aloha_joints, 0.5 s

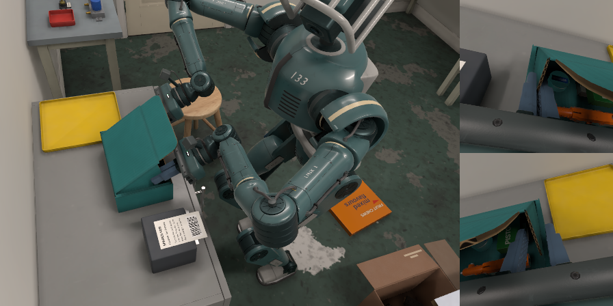R joints 101 35 -120 130 -163 82 113, 496 -115 110, 90 2 -45, 2 -100 0, 26. L joints 89 34 -109 128 -165 90 106, 495 101 103, 89 3 -45, 2 -100 -1, 2. Torso joints 312. Base. Camera 590 692 906, -29 -59 -76, -94 33 11
[1.556, 0.588, -1.896, 2.225, -2.876, 1.566, 1.844, 0.02, 1.757, 0.613, -2.095, 2.269, -2.850, 1.435, 1.964, 0.23, 0.312, 0.000, 0.000, 0.000]

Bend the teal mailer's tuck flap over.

[1.557, 0.588, -1.894, 2.225, -2.871, 1.562, 1.844, 0.04, 1.849, 0.870, -2.005, 2.388, -2.590, 1.118, 1.929, 0.23, 0.311, 0.000, 0.000, 0.000]
